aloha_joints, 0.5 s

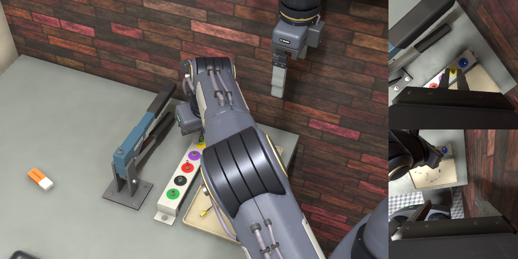R joints -3 -4 3 98 -20 88 8, 349 -278 1032, 0 0 -100, 0 -100 0, 110. L joints -40 64 10 62 -29 57 18, 501 -215 839, 19 -17 -97, -65 -76 0, 17. Torso joints 399. Camera 151 464 1688, 32 -60 -74, -89 -46 -2
[-0.695, 1.114, 0.167, 1.082, -0.499, 0.990, 0.309, 0.15, -0.059, -0.065, 0.055, 1.712, -0.343, 1.538, 0.133, 1.00, 0.399]

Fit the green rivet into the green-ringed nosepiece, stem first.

[-0.699, 1.115, 0.162, 1.091, -0.504, 0.976, 0.316, 0.00, -0.059, -0.065, 0.055, 1.713, -0.344, 1.538, 0.133, 1.00, 0.399]
